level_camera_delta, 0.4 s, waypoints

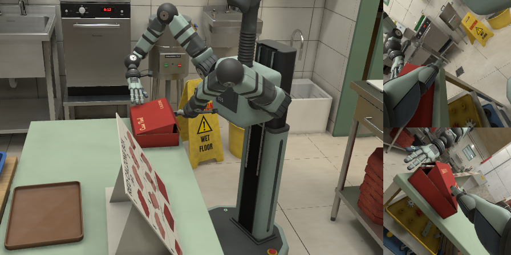R -197 766 1777, 4 96 -26, 19 -27 -94, 20, tips 47 87 63, 26 111 90, 4 129 86, -15 122 82. L 14 817 1667, -6 99 11, 46 13 -88, 24, tips 47 -87 63, 22 -121 81, 4 -126 90, -18 -123 80. Base. Camera 1674, 2 44 90, 100 -5 0

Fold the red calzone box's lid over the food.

R503500501501499500502t500500500i503504497m500500500r500500500 L499500499500499500500t501500500i500500500m500497496r498501501 B500500500
